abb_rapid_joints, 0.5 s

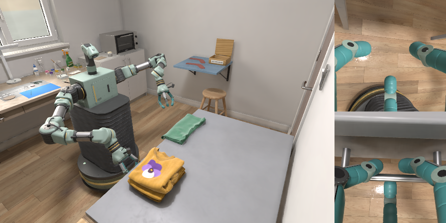R joints 80 51 -84 89 -143 64 -32, 688 -324 709, 67 3 -74, -33 -88 -33, 24, tips 0 -19 147, 18 10 146, -17 10 146. L joints 116 56 -111 122 -121 66 4, 531 209 819, 53 -26 -81, 48 -69 54, 54, tips 0 35 146, 31 -18 147, -31 -17 147. Torso joints 120. Base. Camera 1257 -803 1483, -51 70 -50, 82 58 -2
T_ROB_R: MoveAbsJ [79.7,50.7,-84.3,89.4,-142.6,64.4,-32.2], vmax, fine, tool0;
T_ROB_R: g_MoveTo 23.6;
T_ROB_R: Set_thumb [0.0,-19.0,146.6];
T_ROB_R: Set_index [17.9,10.1,146.5];
T_ROB_R: Set_middle [-17.3,9.9,146.5];
T_ROB_L: MoveAbsJ [116.0,56.1,-110.5,122.4,-120.9,65.6,4.0], vmax, fine, tool0;
T_ROB_L: g_MoveTo 54.5;
T_ROB_L: Set_thumb [0.0,35.1,146.2];
T_ROB_L: Set_index [30.7,-17.5,146.9];
T_ROB_L: Set_middle [-30.6,-17.4,146.6];
Set_torso [120.4];
Set_base [0.0,0.0,0.0];

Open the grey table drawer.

T_ROB_R: MoveAbsJ [79.7,50.8,-84.3,89.5,-142.7,64.4,-32.1], vmax, fine, tool0;
T_ROB_R: g_MoveTo 0.0;
T_ROB_R: Set_thumb [0.0,-9.6,147.0];
T_ROB_R: Set_index [10.3,5.3,146.7];
T_ROB_R: Set_middle [-10.9,6.5,146.9];
T_ROB_L: MoveAbsJ [115.4,57.7,-110.6,117.2,-115.9,58.7,-14.7], vmax, fine, tool0;
T_ROB_L: g_MoveTo 54.3;
T_ROB_L: Set_index [30.9,-17.6,147.3];
T_ROB_L: Set_middle [-30.8,-17.9,146.5];
Set_base [-0.2,0.1,0.0];
